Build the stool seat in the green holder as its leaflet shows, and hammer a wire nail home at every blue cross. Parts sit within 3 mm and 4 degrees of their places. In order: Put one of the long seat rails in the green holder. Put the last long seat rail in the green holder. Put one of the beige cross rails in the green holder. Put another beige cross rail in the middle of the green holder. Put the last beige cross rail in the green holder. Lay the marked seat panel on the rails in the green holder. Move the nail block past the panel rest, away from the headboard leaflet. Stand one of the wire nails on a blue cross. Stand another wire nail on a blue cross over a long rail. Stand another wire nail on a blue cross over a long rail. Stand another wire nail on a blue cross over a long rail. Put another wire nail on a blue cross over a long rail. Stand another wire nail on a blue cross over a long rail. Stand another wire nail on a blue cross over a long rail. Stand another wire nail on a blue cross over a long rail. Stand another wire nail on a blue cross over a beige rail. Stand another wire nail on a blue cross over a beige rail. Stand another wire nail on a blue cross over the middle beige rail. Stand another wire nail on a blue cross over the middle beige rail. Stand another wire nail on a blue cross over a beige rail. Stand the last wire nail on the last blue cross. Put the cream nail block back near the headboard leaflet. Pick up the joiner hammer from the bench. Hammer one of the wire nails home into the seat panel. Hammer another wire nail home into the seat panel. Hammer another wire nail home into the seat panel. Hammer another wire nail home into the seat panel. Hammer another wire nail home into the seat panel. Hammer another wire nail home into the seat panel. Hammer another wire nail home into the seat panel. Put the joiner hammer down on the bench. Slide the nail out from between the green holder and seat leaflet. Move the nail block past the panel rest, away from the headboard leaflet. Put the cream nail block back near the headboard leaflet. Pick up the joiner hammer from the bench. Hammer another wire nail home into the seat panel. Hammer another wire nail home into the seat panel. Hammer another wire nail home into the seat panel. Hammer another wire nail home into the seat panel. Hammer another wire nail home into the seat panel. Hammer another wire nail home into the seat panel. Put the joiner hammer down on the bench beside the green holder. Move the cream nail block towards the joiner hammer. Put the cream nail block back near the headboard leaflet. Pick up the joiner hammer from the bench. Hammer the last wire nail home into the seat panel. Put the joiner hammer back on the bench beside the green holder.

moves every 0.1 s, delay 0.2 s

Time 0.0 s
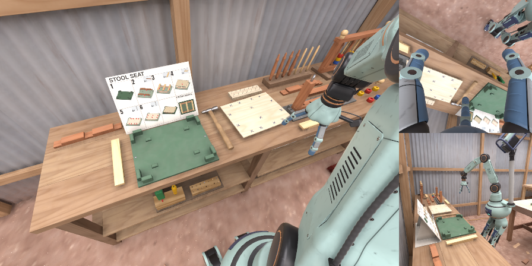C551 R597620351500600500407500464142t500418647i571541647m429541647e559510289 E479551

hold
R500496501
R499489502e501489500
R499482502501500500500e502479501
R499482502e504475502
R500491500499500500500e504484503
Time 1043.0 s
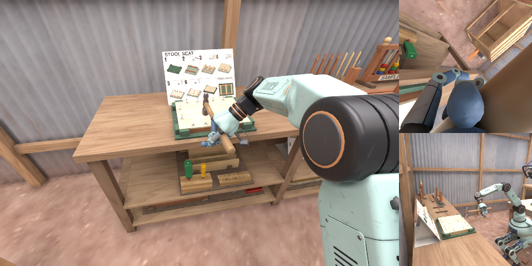C537 R501604364431570479435428475026t500499636i485490578m538478557e548530293 E490538

R498484496498500500500
R503573500482500500500
R501521504494500501500
R499428498514500500500
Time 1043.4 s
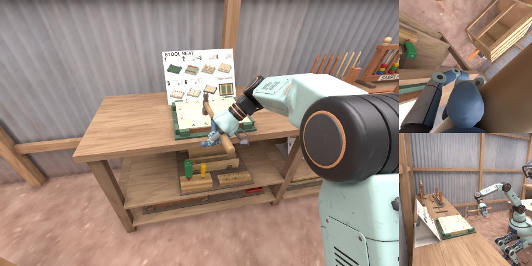C537 R501604364431570480435429475026t500499636i485490578m538478557e548529293 E490538

R498483496498500500500
R502572501482500499500
R500522504494500500500
R499428498514500500500
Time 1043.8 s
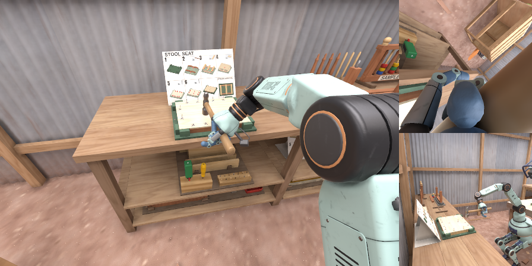C537 R501604364431570480435428475026t500499636i485490578m538478557e548529293 E490538

R499483496498499500500i529525442
R503572501482500500500
R500522504494500501500
R499428497514500500500
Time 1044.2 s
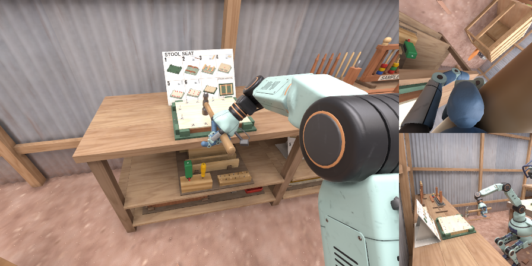C537 R501604364431570479435429475026t500499636i485490578m538478557e548530293 E490538

R498484496498500500500m441528463
R503572501482500499500
R500521504494500500500
R498427498514500500500
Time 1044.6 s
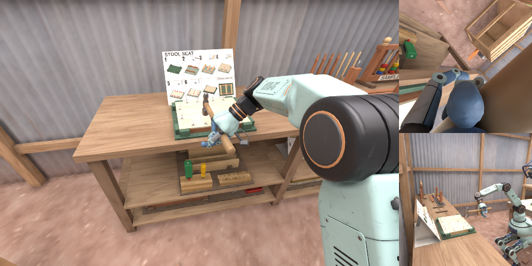C537 R501604364431570479435428475026t500499636i485489578m538478557e548530293 E490538

R498483496498500500500
R503575501482500500500
R501536505491500501500
R499445500510500500500
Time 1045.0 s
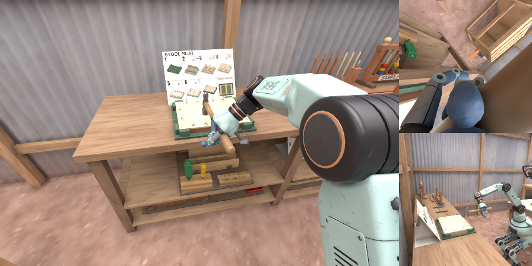C537 R501604364431570479435429475026t500499636i485489578m538478557e548530293 E490538

R497451498
R500496501497500500500
R501523503493500500500i530524442
R501520501496500500500
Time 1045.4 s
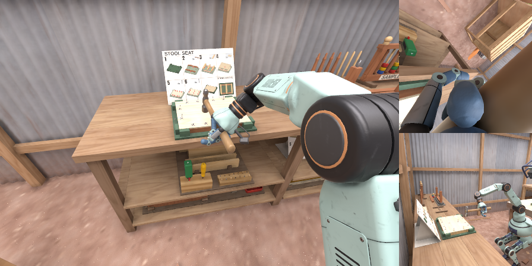C538 R501595365431570484435430470027t500499636i485489578m538478558e548529292 E490538

R501513499498500500500
R501508500
R501505501501500499500
R501504500
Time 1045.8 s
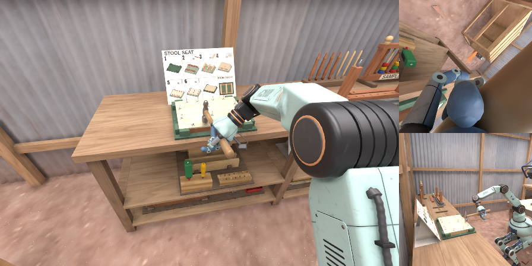C538 R501605365431568476436427478027t500499636i485489578m538478558e548534297 E490538

hold
hold
R500500500
hold
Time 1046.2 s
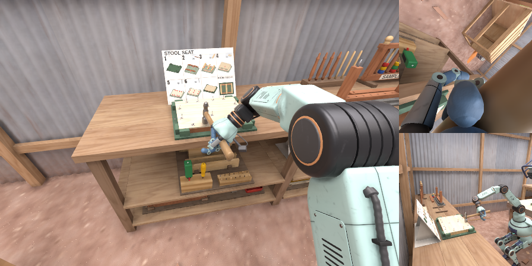C538 R501607365431569477435427477027t500499636i485490578m538478558e548535297 E490538

hold
R501492502
R501485505
R503487512
R504495518
R503504515
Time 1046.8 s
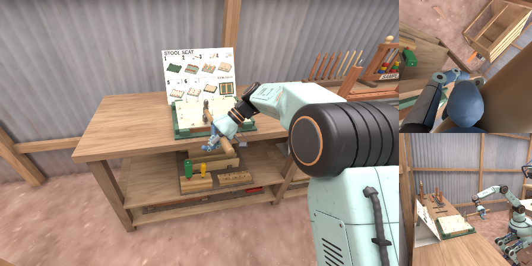C538 R501603366431569476435427478027t500499636i485490578m538478558e548535297 E490538

R501508507
R501510502
R501509500
R500505500
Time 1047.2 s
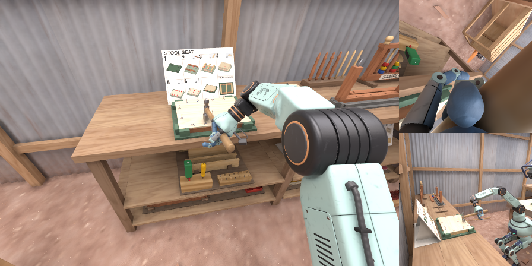C538 R502605371431568476435427478027t500499636i485490578m538478558e549540302 E490538

hold
R500500500503500500500
hold
hold
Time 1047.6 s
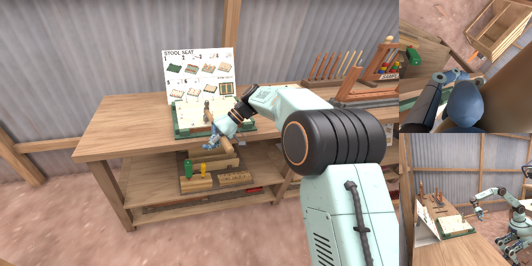C538 R502608371431568477435427478027t500499636i485490578m538478558e549541302 E490538

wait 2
R500489500
R500480500
R501478500502500499500
R501481500
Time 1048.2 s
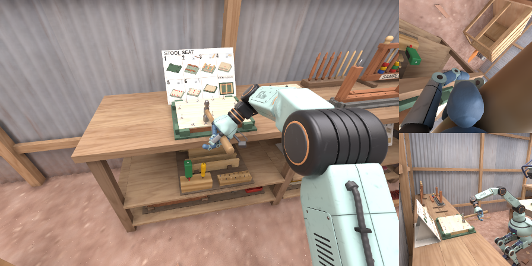C538 R502606371431568477435427478027t500499636i485490578m538478558e549540302 E490538

R500488501
hold
hold
hold
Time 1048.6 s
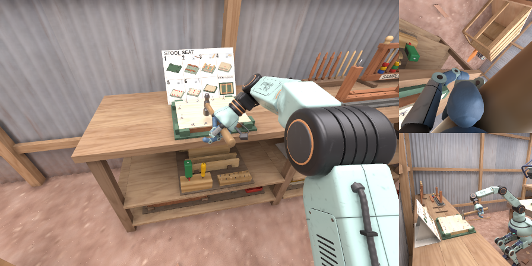C538 R502599371431569477435427478027t500499636i485490578m538478558e549539301 E490538

R499500494
R498502488m442529462
R497501486502500499500
R497501488
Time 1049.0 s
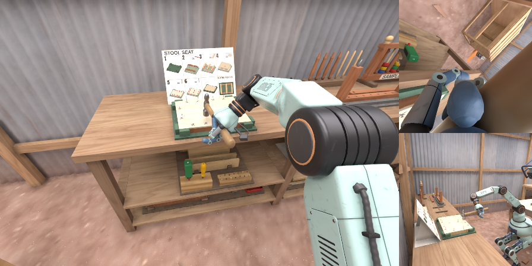C538 R502599369431568476435427478027t500499636i485490578m538478558e549538300 E490538

R499500493
R500500498
hold
R500499500
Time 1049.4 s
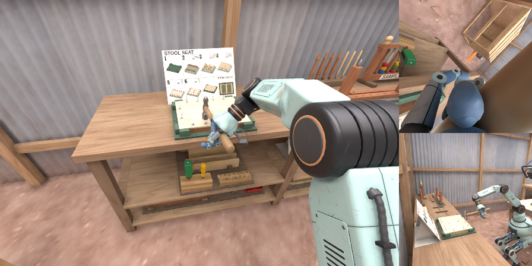C538 R501600365431569476435427478027t500499636i485490578m538478558e548534296 E490538

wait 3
R500498501
hold
Ri530523442
R501498500
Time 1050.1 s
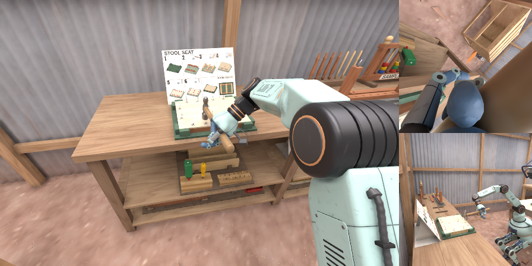C538 R501600365432569476435427478027t500499636i485490578m538478558e548534296 E490538

hold
R500482499507500500500
R498454496515500500500
R499485495508500500500
R503573499489501499500
R502571504
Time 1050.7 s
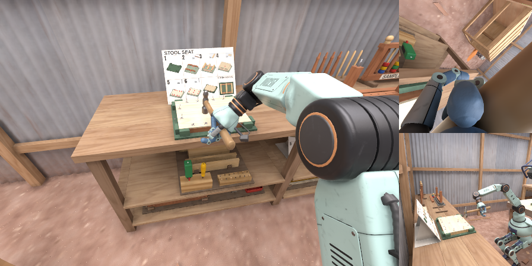C538 R501595365431570479435428475027t500499636i485490578m538478558e548529291 E490538

R499460501510499500500
R498445494508499500500
R501541498489500499500
R502562504486501500500m442528462
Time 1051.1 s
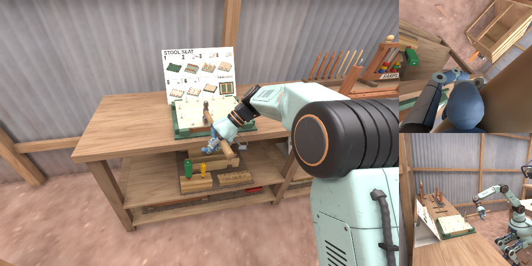C538 R501599364431570482435429473027t500499636i485489578m538478557e548531292 E490538

R499460502507500501500
R498444494
R501541498489500499500
R502562504486500500500
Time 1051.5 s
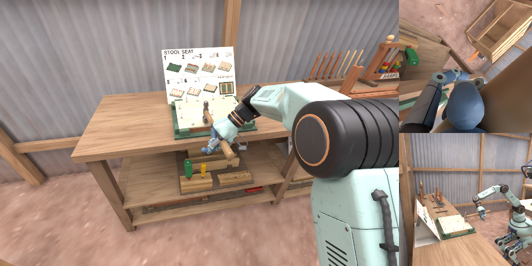C538 R501599364431570482435429473027t500499636i485490578m538478557e548530292 E490538

R498458502508500501500
R498444494506500500500
R502539498489500499500
R502562504486500500500
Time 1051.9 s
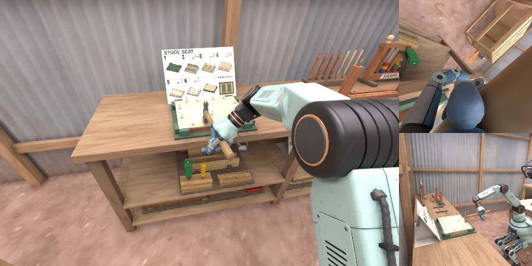C538 R501600364431570482435429473026t500499636i485490578m538478557e548531292 E490538

R498460502508500501500i530523442
R498444494507500500500
R501540498489500499500
R502562504i530524442
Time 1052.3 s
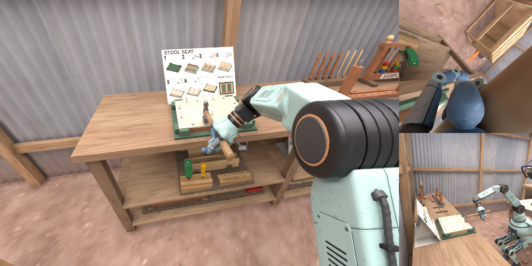C538 R501600364431570482435429473026t500499636i484490578m538478557e548530292 E490538

R499459502507499501500
R498444494
R501541498489500499500
R502562504486501500500
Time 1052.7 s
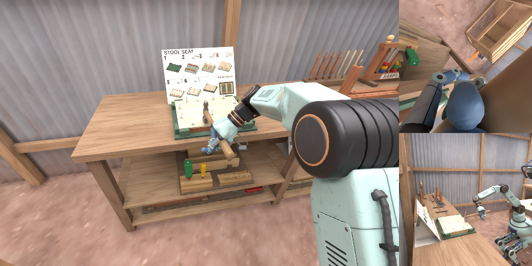C538 R501606364432570479434429476027t500499636i485490578m538478557e548531292 E490538

R499458502508500501500
R498444494506500500500i530524443
R501539499489500499500
R502562504486500500500
